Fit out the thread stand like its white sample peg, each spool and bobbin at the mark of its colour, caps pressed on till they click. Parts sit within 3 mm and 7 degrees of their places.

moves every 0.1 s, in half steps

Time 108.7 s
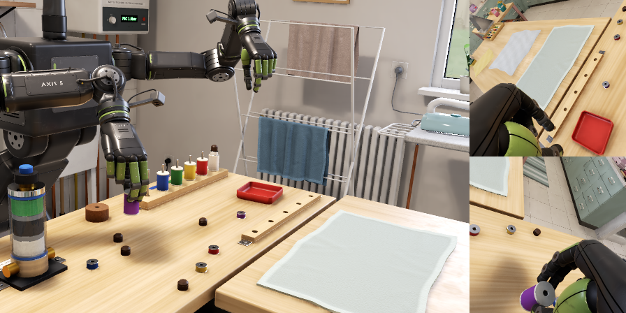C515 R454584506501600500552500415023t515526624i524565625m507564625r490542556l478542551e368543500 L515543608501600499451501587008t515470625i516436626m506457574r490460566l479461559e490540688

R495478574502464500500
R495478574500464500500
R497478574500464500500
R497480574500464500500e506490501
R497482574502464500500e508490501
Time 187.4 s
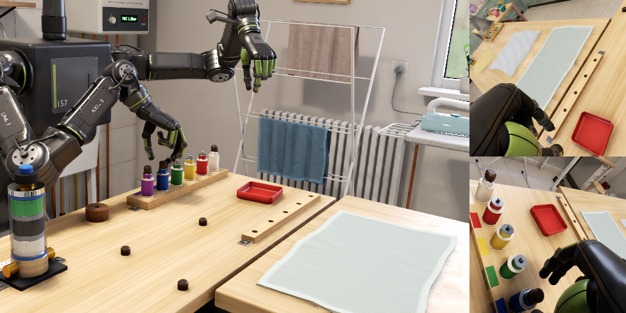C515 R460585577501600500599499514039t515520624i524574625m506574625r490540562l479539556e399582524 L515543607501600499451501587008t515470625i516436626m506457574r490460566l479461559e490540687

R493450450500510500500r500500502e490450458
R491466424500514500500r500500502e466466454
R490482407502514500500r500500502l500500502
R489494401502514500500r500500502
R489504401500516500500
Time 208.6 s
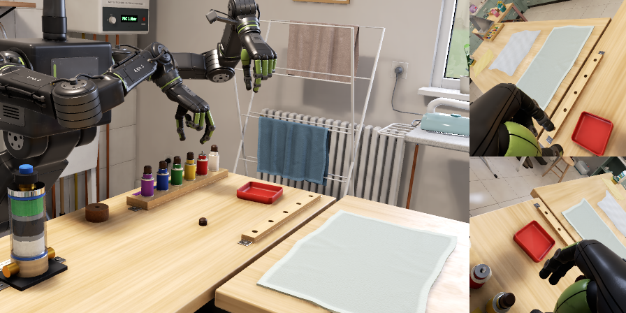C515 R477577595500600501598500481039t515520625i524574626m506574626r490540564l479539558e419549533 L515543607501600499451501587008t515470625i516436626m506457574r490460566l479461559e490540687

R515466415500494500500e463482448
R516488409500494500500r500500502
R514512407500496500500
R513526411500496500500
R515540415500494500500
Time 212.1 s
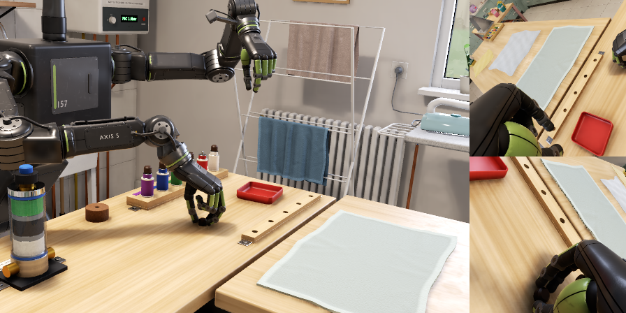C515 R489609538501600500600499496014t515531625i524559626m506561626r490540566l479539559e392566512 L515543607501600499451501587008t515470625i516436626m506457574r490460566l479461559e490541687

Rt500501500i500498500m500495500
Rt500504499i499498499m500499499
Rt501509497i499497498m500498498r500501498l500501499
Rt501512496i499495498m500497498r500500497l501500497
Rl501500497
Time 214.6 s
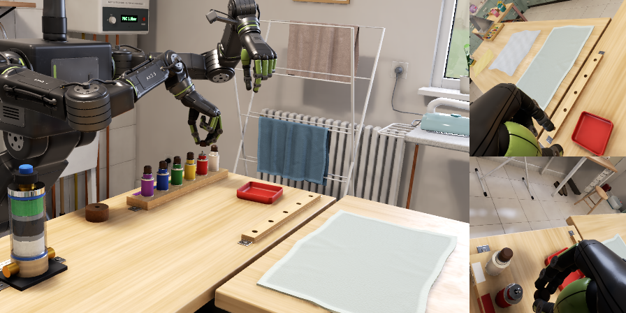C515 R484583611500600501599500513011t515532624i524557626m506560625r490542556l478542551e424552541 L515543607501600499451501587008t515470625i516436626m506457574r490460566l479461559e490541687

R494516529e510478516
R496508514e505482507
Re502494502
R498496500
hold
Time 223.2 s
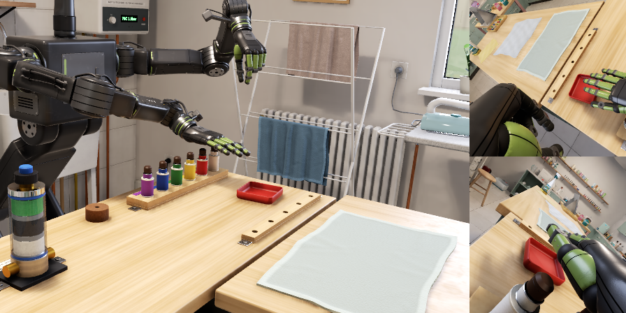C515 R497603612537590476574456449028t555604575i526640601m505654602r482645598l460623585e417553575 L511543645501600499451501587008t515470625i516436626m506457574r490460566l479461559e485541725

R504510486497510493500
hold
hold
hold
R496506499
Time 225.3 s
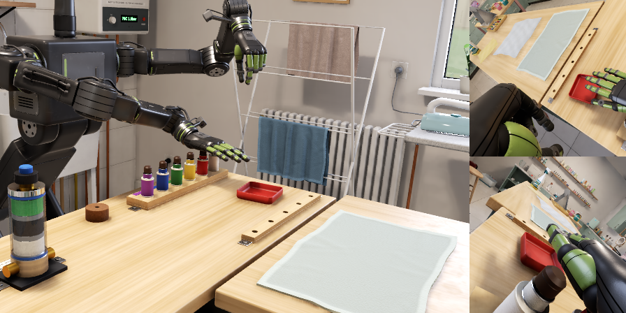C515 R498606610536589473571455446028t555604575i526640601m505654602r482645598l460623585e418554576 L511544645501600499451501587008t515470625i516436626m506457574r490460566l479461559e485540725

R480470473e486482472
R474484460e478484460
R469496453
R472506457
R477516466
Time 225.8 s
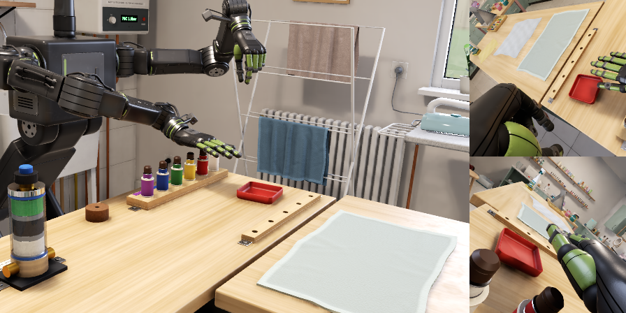C515 R492602601538588473570453446028t555604575i526640601m505654602r482645598l460623585e412551566 L510543645501600499451501587008t515470625i516436626m506457574r490460566l479461559e485541725

R487524482
R495528495
R498528502
R498526502
R496522499e501508504
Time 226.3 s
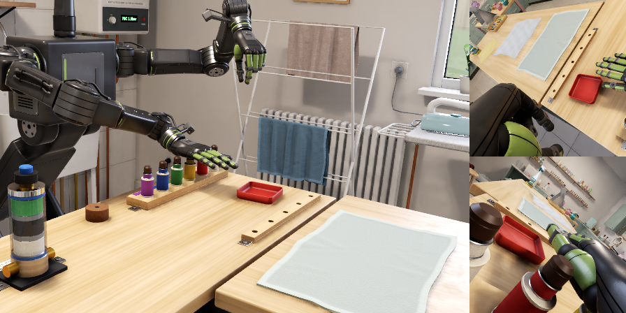C515 R490608598538588472570453446028t555604575i526640601m505654602r482645598l460623585e410555565 L510543645501600499451501587008t515470625i516436626m506457574r490460566l479461559e485541725

R494528499
hold
hold
R499524496
R497524495
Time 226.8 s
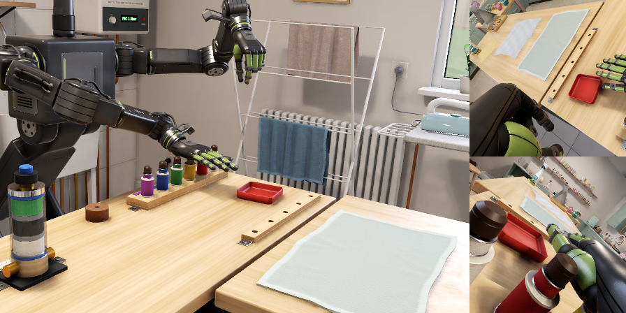C515 R490609598536589473571455446028t555604575i526640601m505654602r482645598l460623585e411555566 L510543645501600499451501587008t515470625i516436626m506457574r490460566l479461559e485541725

hold
R494520497
R494508497
R497494495
R499478496
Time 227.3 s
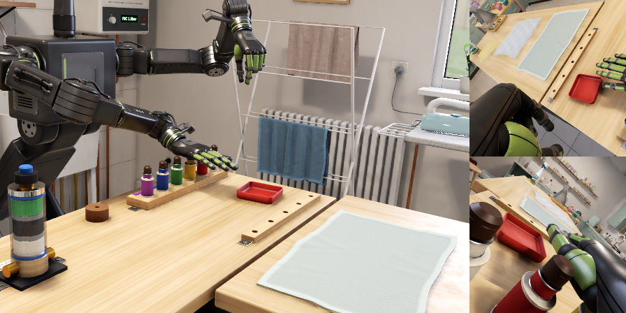C515 R490608598536589473571455446028t555604575i526640601m505654602r482645598l460623585e410554565 L511544645501600499451501587008t515470625i516436626m506457574r490460566l479461559e485541725

R496462497
R488460488e490478484
R480470475e482478475
R474484460e471482465
R471496453e465490462
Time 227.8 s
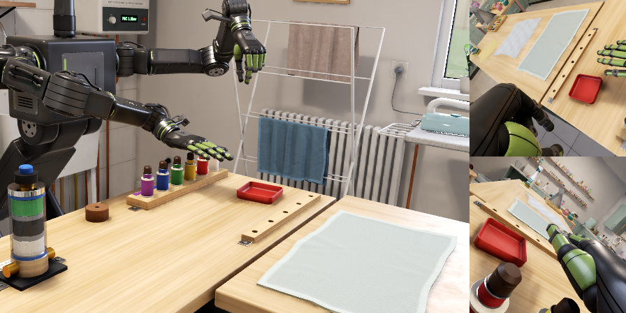C515 R486601591538588473570453446028t555604575i526640601m505654602r482645598l460623585e406549560 L510543645501600499451501587008t515470625i516436626m506457574r490460566l479461559e485540725

R472508455e468498469
R479518466
R486524484
R495526495
R498526498
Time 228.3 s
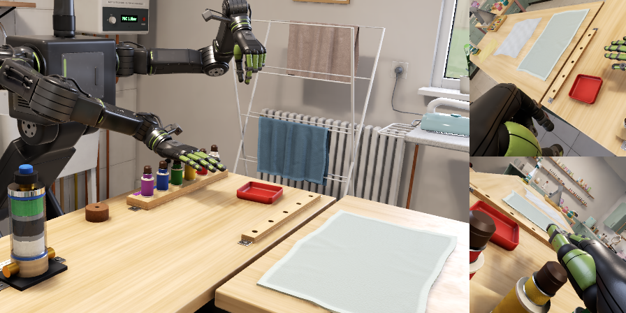C515 R482607585538588473570453446028t555604575i526640601m505654602r482645598l460623585e401552555 L510543645501600499451501587008t515470625i516436626m506457574r490460566l479461559e485541725

R498526500
R496524501
R494528499
R496528497
hold
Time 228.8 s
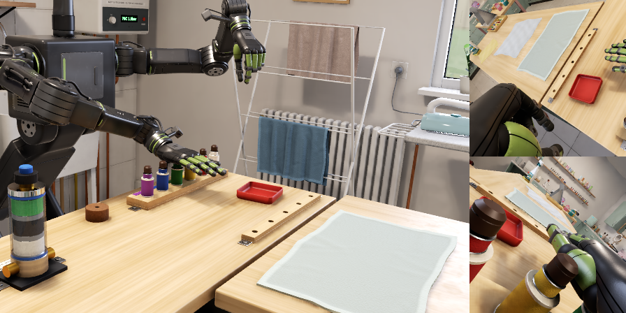C515 R482609586537589473571455446028t555604575i526640601m505654602r482645598l460623585e401554555 L510543645501600499451501587008t515470625i516436626m506457574r490460566l479461559e485541725

hold
hold
R496510497
R494494497e498496498
R496478497e500486498
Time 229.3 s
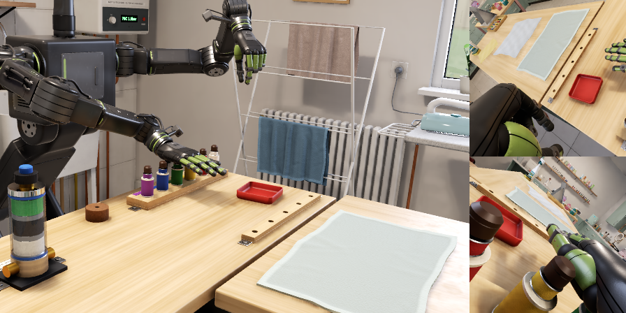C515 R482608586536589473571455446028t555604575i526640601m505654602r482645598l460623585e401553555 L511544645501600499451501587008t515470625i516436626m506457574r490460566l479461559e485541725

R497464495e495482493
R488462488e486480486
R480468475e473480476
R474482460e462490470
R471494451e456490467
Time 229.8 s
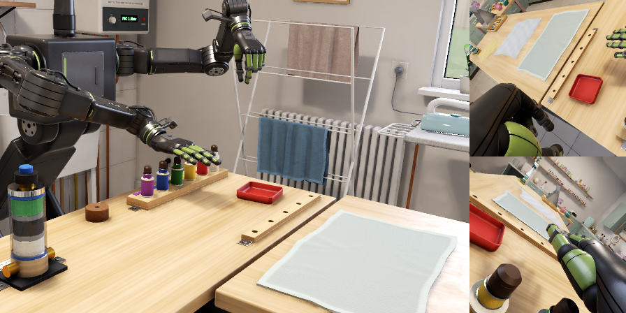C515 R478601579538588473570453446028t555604575i526640601m505654602r482645598l460623585e396548551 L510543645501600499451501587008t515470625i516436626m506457574r490460566l479461559e485540725

R472510455
R477518468
R486522484
R495526495
R498528500
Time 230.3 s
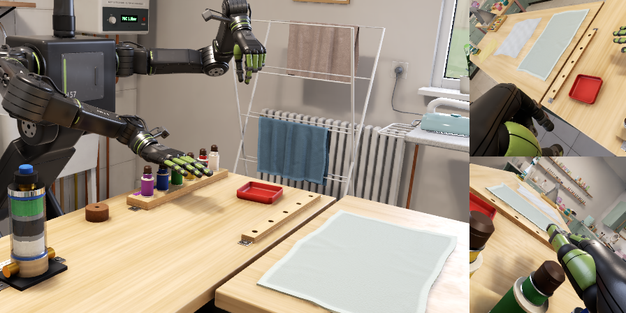C515 R474606573538588473570453446028t555604575i526640601m505654602r482645598l460623585e389550547 L510543645501600499451501587008t515470625i516436626m506457574r490460566l479461559e485541725

R498528502
R498522502
R496526499e505510505
R496526497
R496524497
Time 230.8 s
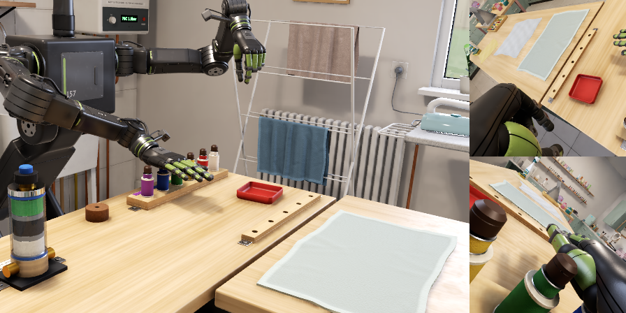C515 R475609573537589473571454446028t555604575i526640601m505654602r482645598l460623585e390551547 L510543645501600499451501587008t515470625i516436626m506457574r490460566l479461559e485540725

hold
hold
R494510497
R494496497
R497478495
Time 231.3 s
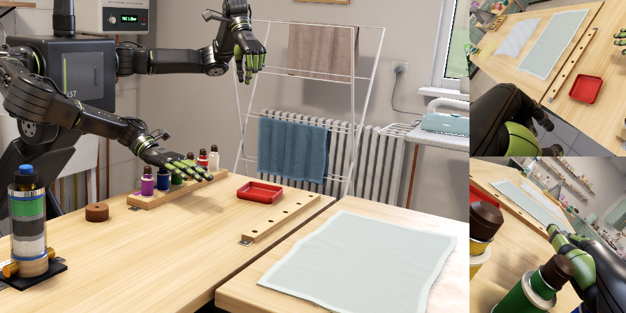C515 R474609573536589473571455446028t555604575i526640601m505654602r482645598l460623585e390551547 L511544645501600499451501587008t515470625i516436626m506457574r490460566l479461559e485541725

R497462495
R490460488e485478490
R482470475e470478481
R473484462e459484478
R469494453e451494476
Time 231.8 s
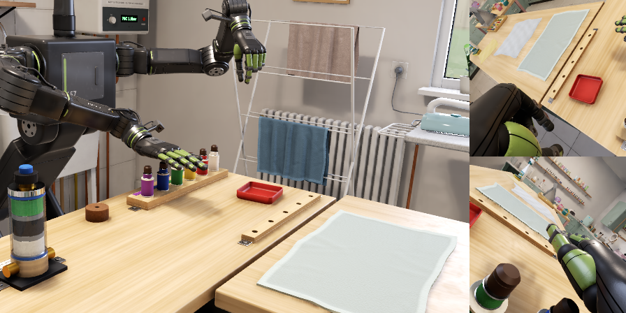C515 R470601567538588473570453446028t555604575i526640601m505654602r482645598l460623585e383546543 L510543645501600499451501587008t515470625i516436626m506457574r490460566l479461559e485540725

R472510457e458502482
R479518466e470504487
R487522482
R495526495
R498528502
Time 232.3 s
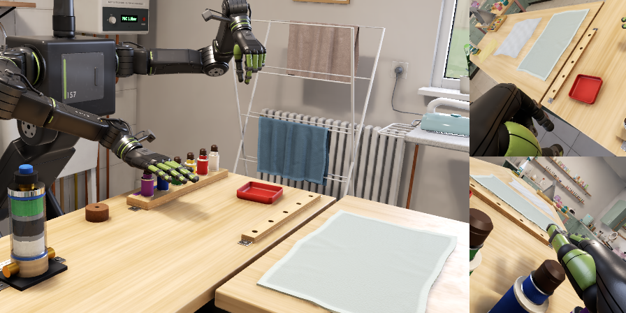C515 R467607561538588473570453446028t555604575i526640601m505654602r482645598l460623585e376548540 L510543645501600499451501587008t515470625i516436626m506457574r490460566l479461559e485541725

R500528502
R498524502
R496528501
R496528499
hold
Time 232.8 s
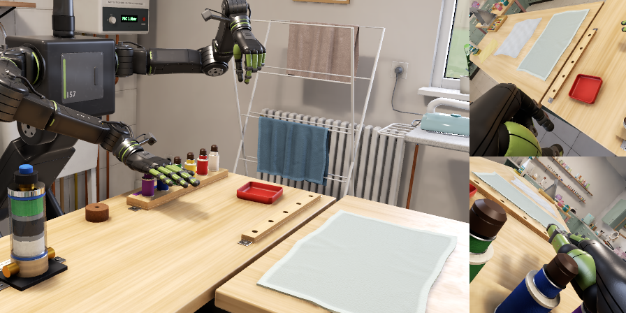C515 R467609561537589473571454446028t555604575i526640601m505654602r482645598l460623585e377550541 L510543645501600499451501587008t515470625i516436626m506457574r490460566l479461559e485541725

hold
hold
R494510497
R494496497e494498497
R497480495e494490497
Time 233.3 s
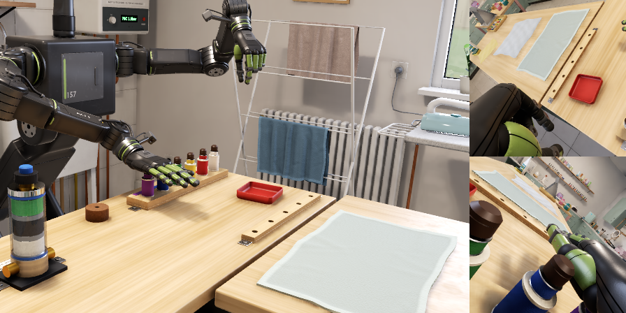C515 R467609561536589473571455446028t555604575i526640601m505654602r482645598l460623585e377549541 L510544645501600499451501587008t515470625i516436626m506457574r490460566l479461559e485541725

R496464497e494482497
R493444495
R488432486
R477430464
R464436444e424464480
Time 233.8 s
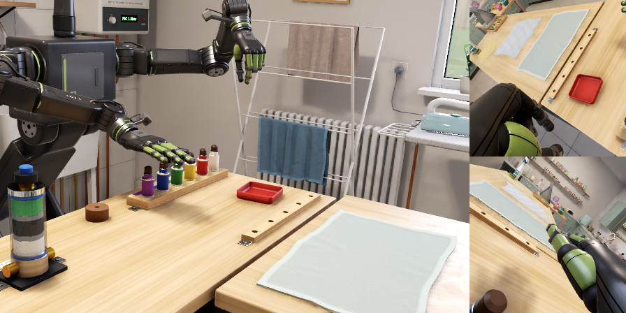C515 R464595557538588472570453446028t555604575i526640601m505654602r482645598l460623585e370542538 L510543645501600499451501587008t515470625i516436626m506457574r490460566l479461559e485541725

R456444429e415470485
R453452426e407480488
R451462426e410488494
R453468426e417494500
R459478435e427500501
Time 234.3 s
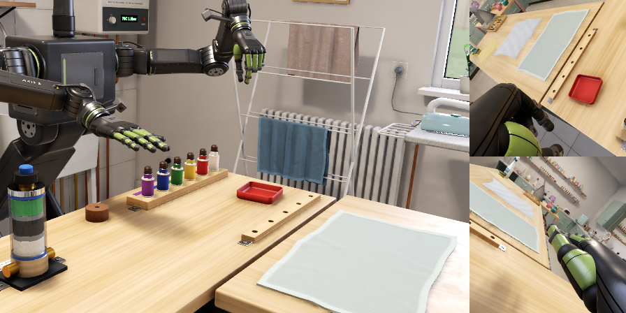C515 R451582535538588473570453446028t555604575i526640601m505654602r482645598l460623585e345537536 L510543645501600499451501587008t515470625i516436626m506457574r490460566l479461559e485541725

R466484446
R474492460
R480498473
R488500486
hold
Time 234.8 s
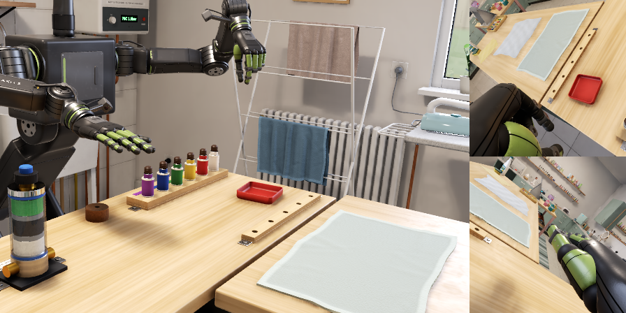C515 R445581527539588473570453446028t555604575i526640601m505654602r482645598l460623585e335538537 L510543645501600499451501587008t515470625i516436626m506457574r490460566l479461559e485540725

hold
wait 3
R501498504
hold
hold
hold
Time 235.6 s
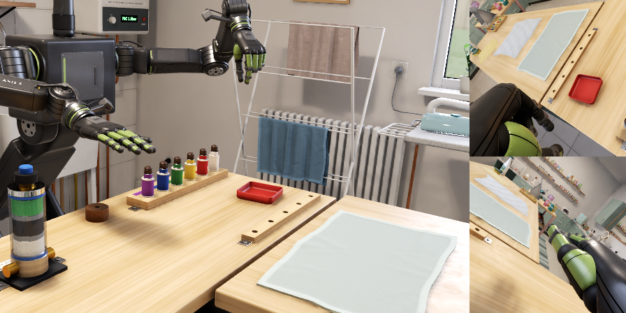C515 R446581527539588472570453446028t555604575i526640601m505654602r482645598l460623585e336538537 L510543645501600499451501587008t515470625i516436626m506457574r490460566l479461559e485540725

hold
hold
hold
hold
hold
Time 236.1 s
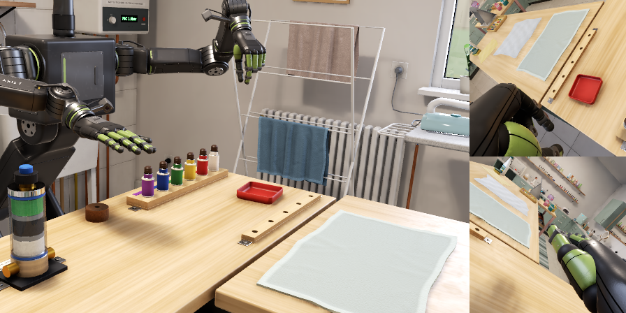C515 R446581527539588473570453446028t555604575i526640601m505654602r482645598l460623585e336538537 L510543645501600499451501587008t515470625i516436626m506457574r490460566l479461559e485540725

hold
hold
hold
hold
hold
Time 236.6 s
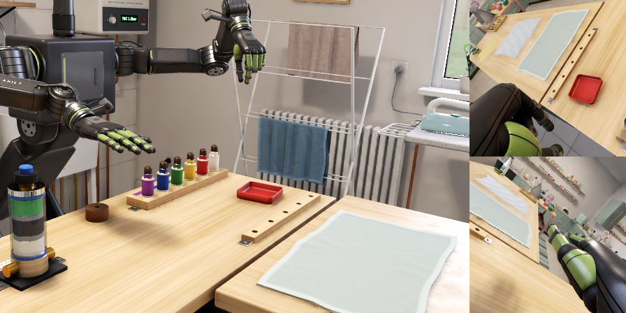C515 R446581527539588473570453446028t555604575i526640601m505654602r482645598l460623585e336538537 L510543645501600499451501587008t515470625i516436626m506457574r490460566l479461559e485540725

done
